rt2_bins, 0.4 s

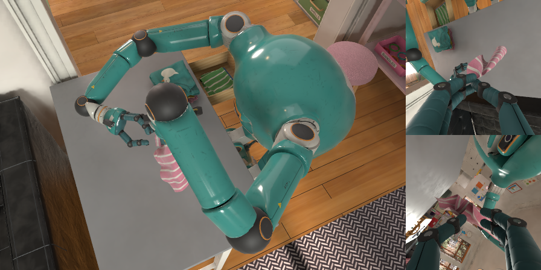R 489 22 867, -70 71 -2, -48 -45 76, 24, tips 0 -21 145, 12 20 147, -12 20 147. L 446 128 1066, 4 -37 -93, 11 92 -37, 0, tips 0 4 144, 12 -3 146, -12 -3 147. Base. Camera 480 542 1740, -16 -47 -87, -95 30 2

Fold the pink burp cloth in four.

0 129 128 127 131 129 131 206 128 128 128 128 128 128 128 128 128 127 127 128 128 128 128 254 128 128 128 128 128 128 128 128 128 128 128 128
